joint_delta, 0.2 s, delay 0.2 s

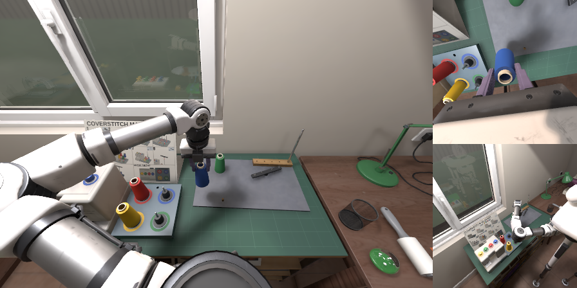R joints -73 105 82 125 73 88 128, 621 57 214, 0 0 -100, 0 -100 0, 42. Torso joints 621. Base. Head 0 42. Camera 254 0 659, 74 0 -67, 0 -100 0

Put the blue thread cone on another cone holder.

R386477483463511539688494 B500500500
